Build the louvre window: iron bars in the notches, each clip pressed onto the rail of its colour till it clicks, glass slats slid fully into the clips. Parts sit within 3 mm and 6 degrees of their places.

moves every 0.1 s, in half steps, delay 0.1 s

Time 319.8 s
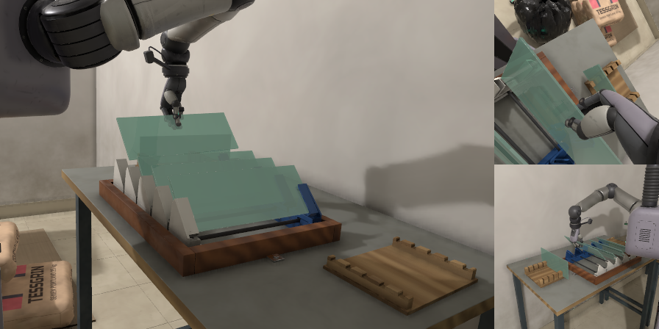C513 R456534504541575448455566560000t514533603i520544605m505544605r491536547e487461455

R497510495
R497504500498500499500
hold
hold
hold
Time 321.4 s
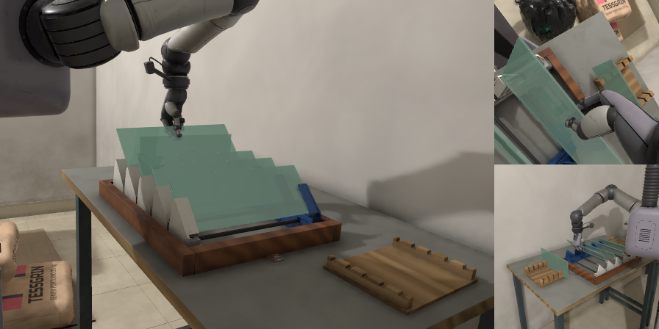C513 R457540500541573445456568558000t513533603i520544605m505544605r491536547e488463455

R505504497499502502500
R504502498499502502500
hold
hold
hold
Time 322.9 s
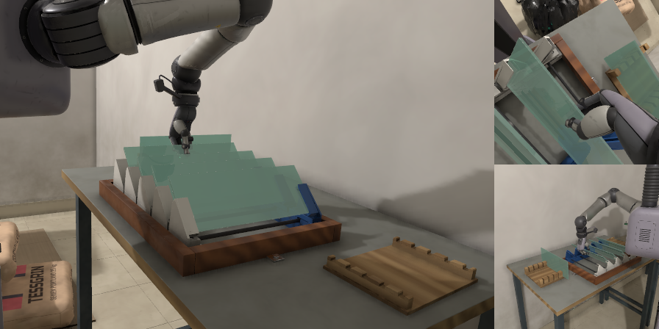C513 R464550493538573444455568558000t513533603i520544605m505544605r491536547e493468448

R501502496
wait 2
Rt504534479i494479488m498481487
Rt501513495i498492497m500493496
Rt500499500i500501500m500501500
Rt500498500i500502500m500502500
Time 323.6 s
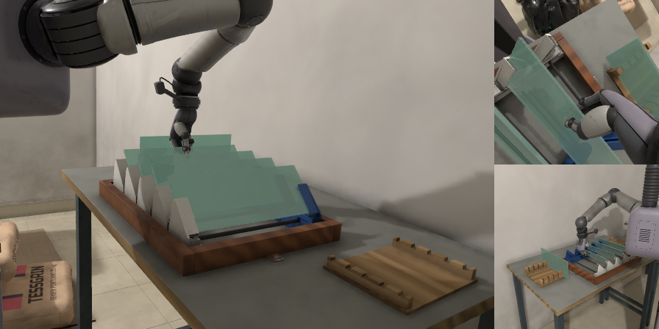C513 R464550492538573444455568558000t514532603i520545605m506545605r491536547e493468448

Rt500497500i500503500m499503500
Rt500497500i500504500m500503500
R498500499t499495501i500506500m499506500r500499504
Rt499497501m500505500
R497498500i500503500r500498508
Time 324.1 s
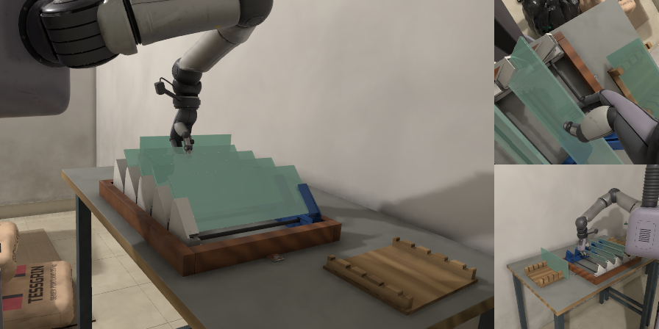C513 R464551492538573444455568558011t513527604i520551605m505550605r491535549e493468448

R490484512r500499507
R481468523r500500506
R474452536r500500504
R472442544502500501500r500499500
R477444566512502507500r500500499
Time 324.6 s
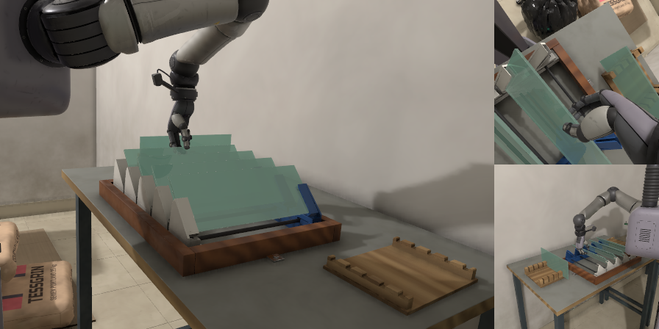C513 R461545496538573444455568558014t513526604i520553605m505552605r492534557e491466451

R486452591524502514500e492500517
R492464612534502522500r500500499e496516520
R496474623537502525500e497524523
R495480627538502526500e495530529
R495484627540502524500e492532532
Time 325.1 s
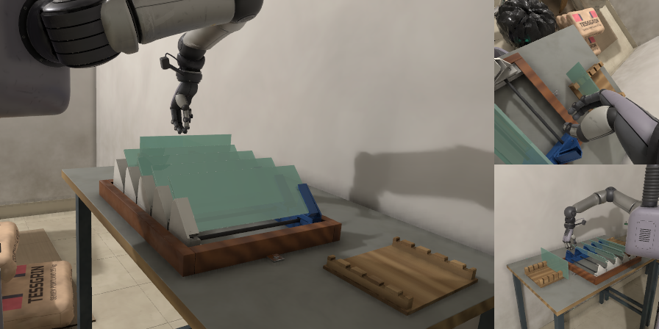C513 R459536522525589462448545572014t513526604i520553605m505552605r492534555e489467457

R494488616536502522500e491534534
R496494604533504519500
R496502584527502517500
R496510566523502513500
R496516540
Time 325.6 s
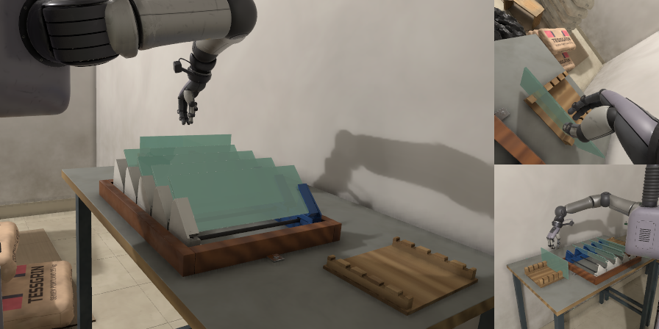C513 R458535543511598482444521580014t513526604i520553605m505552605r492534555e487473463

R498518519507500503500
R498512506
hold
hold
hold
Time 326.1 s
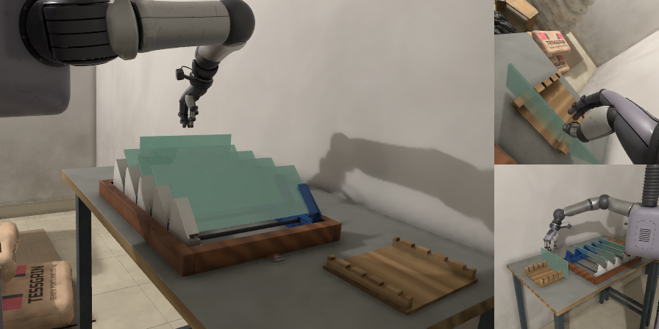C513 R457538547509599487444516581014t513526604i520553605m505552605r492534555e486477465

hold
R500516500
R500534503502502501500
R499550502
R497554500
R498550499
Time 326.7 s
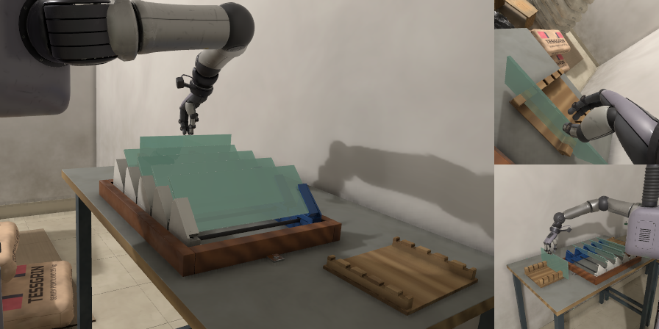C513 R458545548508599487445515582014t513526604i520553605m505552605r492534555e486479466

R498542499e500526503
R497530500
R497520500
hold
hold
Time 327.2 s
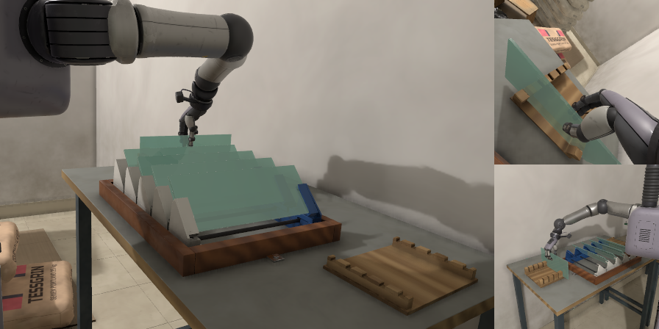C513 R458553548508599487445515582014t513526604i520553605m505552605r492534555e486484467

hold
hold
Rr500500501
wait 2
Rt500504500i500495500m500496500
hold
Rt500504500i500494500m500495500
Rt500504500i500494500m500495500
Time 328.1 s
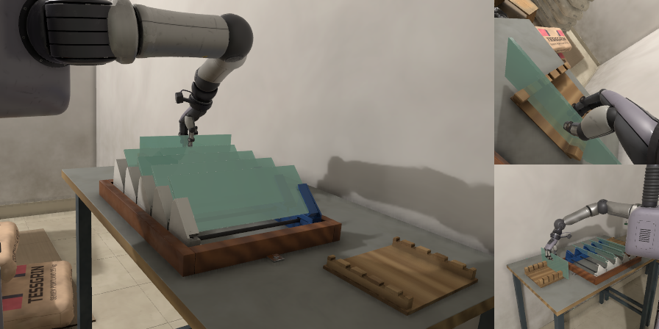C513 R458553548508599487445515582007t513529604i520549606m505549605r492533555e486484467

Rt500499500i500494500m500495500
Rt500499500m500495500
R498494499502500501500t501511496i498494497m500496498
R498478499509500505500t504533483i495486492m499488492r500500498
R500462497514500508500t508546466i493478486m498481485
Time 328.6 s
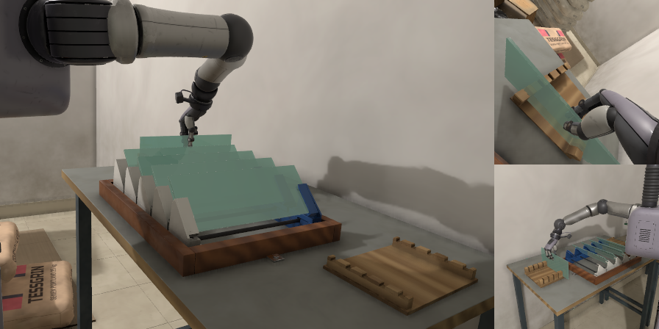C513 R458553548508599488445514582001t513530604i521544606m505544605r492534556e486484467

R500450497517500511500t509546462i491475484m498478483r500500497
R497446497517500511500i490477485
R493448505514500508500i491475484r500500498
R492456509511500506500i492474483r500500498
R490468510506500505500r500500498
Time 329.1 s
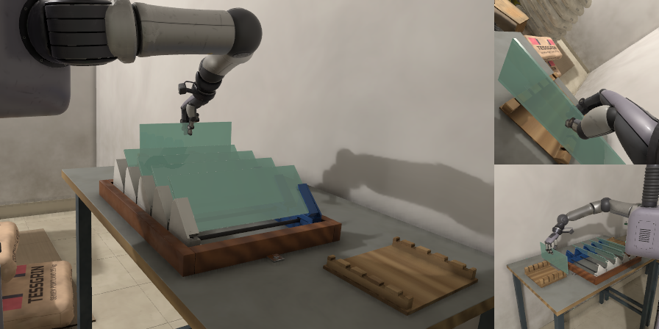C513 R457542549500600500444500583000t513533603i520544605m505544604r492534552e490481461

R492478507
Rt509544464m498477483r500500498
hold
hold
R490482487492500494500r500501498
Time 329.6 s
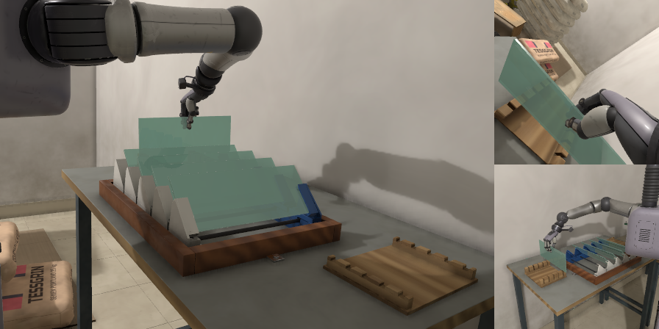C513 R457540550499600502444498583000t513533603i520544605m505544604r492534549e490481461

R483470471483498486500e493468502
R471464446467498474500
R464470427455498466500
R461478417447498460500i492473483r500501499
R460484416446498459500
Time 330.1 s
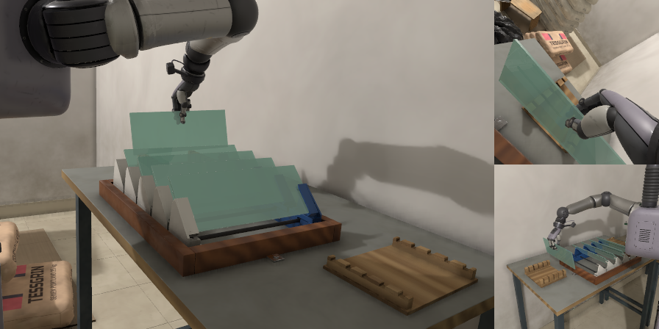C513 R452535537517596477445528579000t513534603i520544605m505544604r492535547e485469463

R463488421449498461500e454454535
R465494428455498464500e457470534
R474502440463498470500e462482531
R479510452469500478500
R485514470480500486500
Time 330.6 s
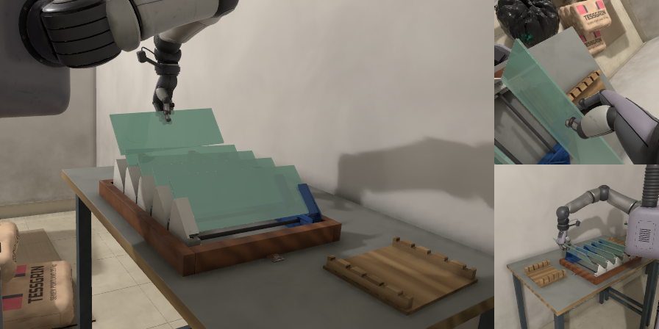C513 R446534522539576449456564563000t513534603i520545606m505544605r492536547e476462470

R491516485
hold
R497504497t508543465i492472482r500501500
hold
hold
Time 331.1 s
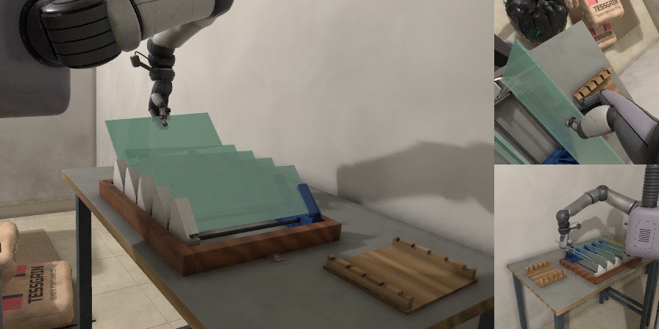C513 R445536520541573446458568560000t513534603i520545606m505544605r492536547e475463472

hold
R500498500497500500500
R501498498496500502500
R503502497495500503500
R504504495
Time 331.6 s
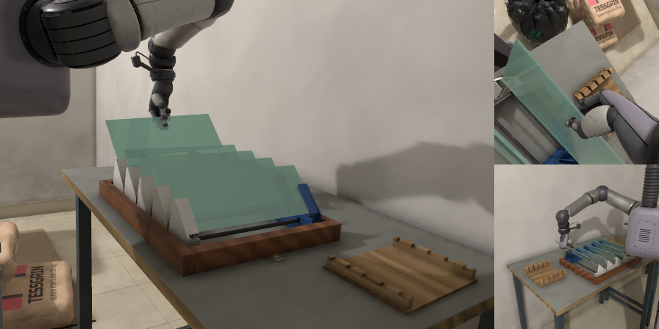C513 R445537520541573445457569559000t513534603i520545606m505544605r492537547e475463472

R503506493
R502506491497500500500
R499504489
R496504489497502500500
R499504492
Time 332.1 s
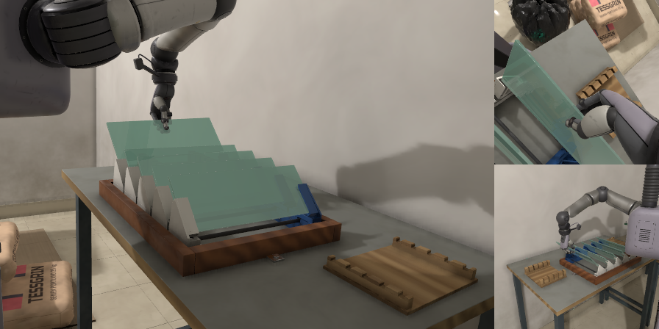C513 R446538518540572443456569558000t513534603i520545606m505544605r492537547e476464471

R502504494499504502500
R504504495
R504504495497504503500
R505504497497504503500
R508504496t507543466i492472481m498477482
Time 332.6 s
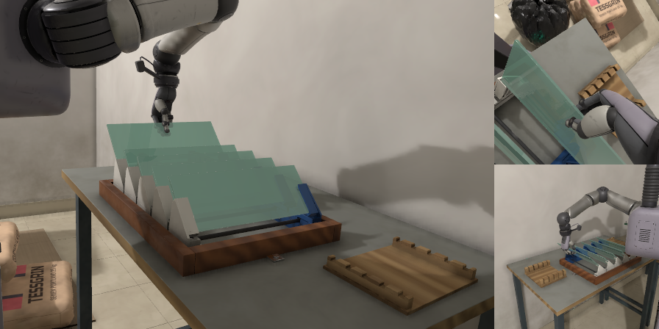C513 R447540517537572441457569558000t513534603i520545606m505544605r492537547e477465471

R505502497499502502500
R501498498
hold
hold
hold
R502506491
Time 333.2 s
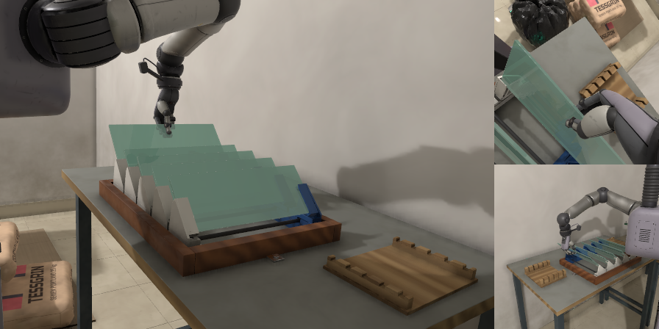C513 R448541516535572440457569558000t513534603i520544606m505544604r492537547e478466470

R508516483
R513524477
R514526476
R514526476
R513526474e520516485
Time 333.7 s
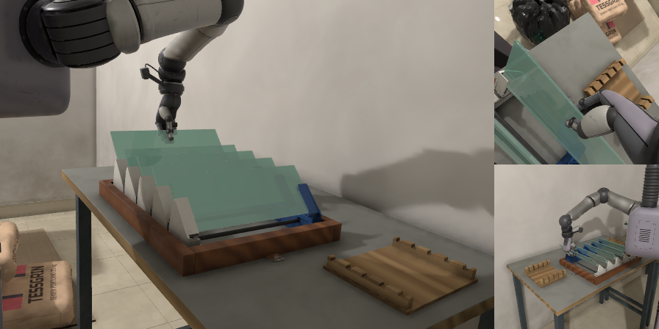C513 R450545513535572440457569558000t513534603i520544606m505544604r491537547e480467468

R509520479e516512487
R508516483
R506508489
R503506493
hold
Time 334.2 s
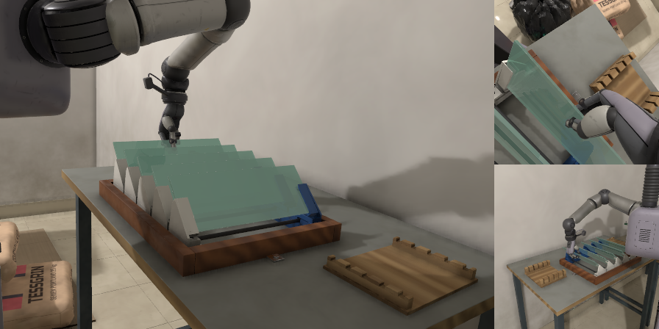C513 R453550509535572440457569558000t513534603i520544606m505544604r492537547e483469466

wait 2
R500500497t503526487i496485492m499487492
Rt500501500i500499500m500499500
Rt500499500i500502500m500501500
Rt500498500i500503500m500502500
Rt500497499i500503499m500503499
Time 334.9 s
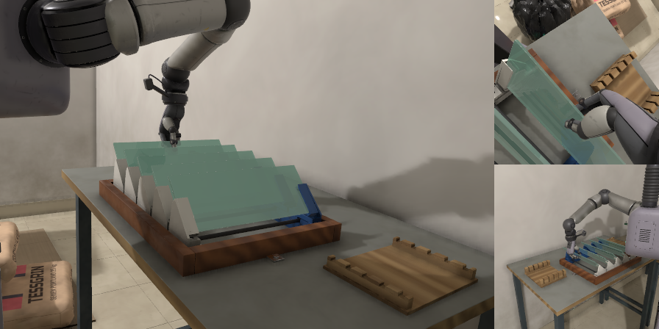C513 R453550509535572440457569558002t513532604i521546606m505546605r492537547e484469465

Rt500493500i500508500m500508500r500499502
Rt500487501i500514500m500516500r500499504
Rt500489501i500511500m500512501r500499505
R498500499r500497506
Rm500501500r500498506
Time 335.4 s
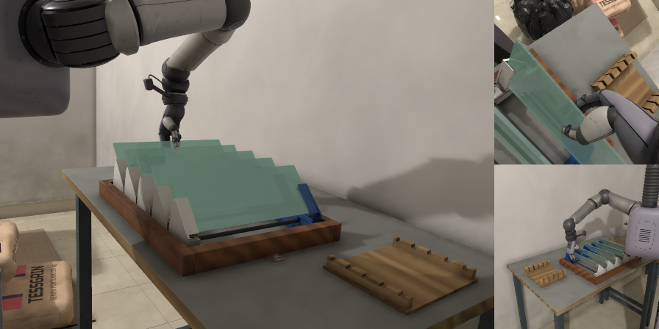C513 R454550508535572440457569558026t513521604i520559606m505560605r492535550e484469465

Rr500499507
Rr500500507
R496494502
R489480514r500501505
R480466525
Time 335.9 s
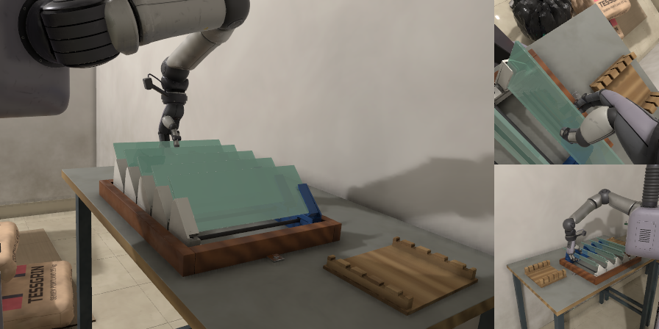C513 R453550509536572441457569558030t512518604i520561605m505561605r492533557e483469466

R474452536r500501499
R474436533r500500496
R482416522e488470498
R490398510e494462485
R496390502e496458479
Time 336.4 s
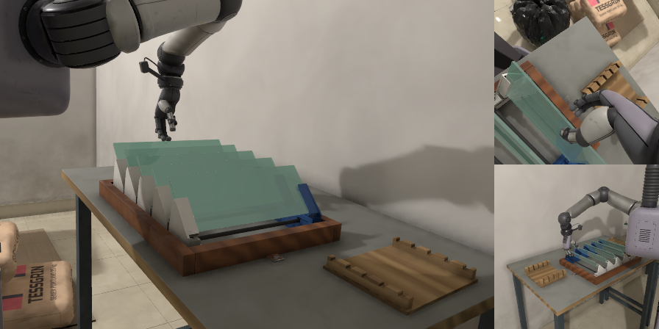C513 R449536515535572440457569558030t512518604i520561605m505561605r492534556e479463467

R498398499e494460479
R498416499e495468483
R498442499
R498470499
hold
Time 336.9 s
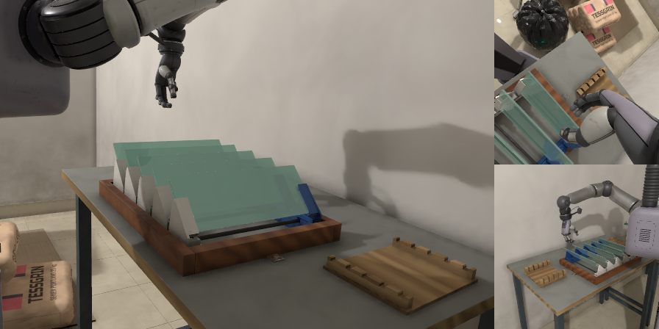C513 R449518515535572441457569558030t512518604i520561605m505561605r492534556e478457464

hold
R497498500
hold
hold
hold
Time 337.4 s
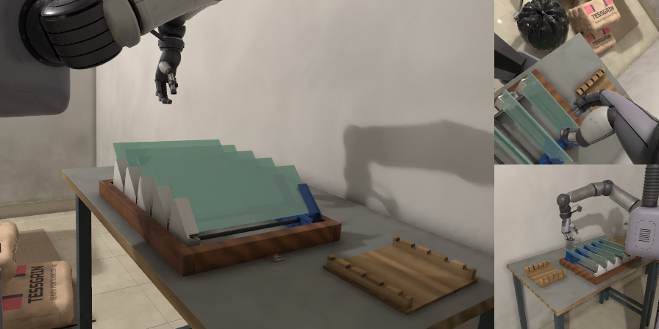C513 R449517515535572440457569558030t512518604i520561605m505561605r492534556e478456464

hold
hold
hold
hold
hold
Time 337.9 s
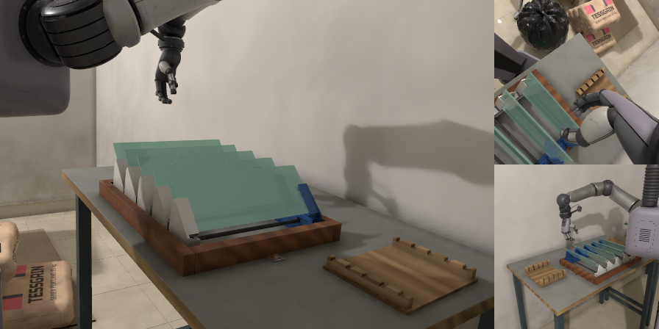C513 R449517515535572440457569558030t512518604i520561605m505561605r492534556e478456464

done
